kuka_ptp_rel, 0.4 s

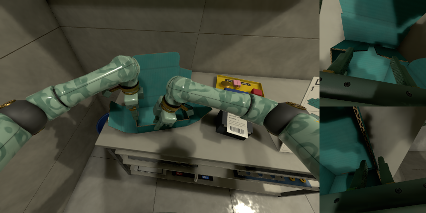R joints 79 24 -78 98 102 -87 -1, 495 2 54, -4 38 -92, -99 -11 -1, 24. L joints 83 22 -72 88 110 -121 19, 558 95 81, 1 0 -100, 99 11 1, 78. Torso joints 195. Base. Head -2 50. Camera 208 -3 513, 64 -2 -77, -3 -100 0

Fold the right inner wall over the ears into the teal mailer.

R: PTP_REL {A1 3.30, A2 2.02, A3 0.59, A4 2.48, A5 4.45, A6 -2.67, A7 1.85}
L: PTP_REL {A1 -0.08, A2 -0.12, A3 -0.01, A4 -0.13, A5 -0.15, A6 0.07, A7 -0.07}
L: GRIP(78.4)
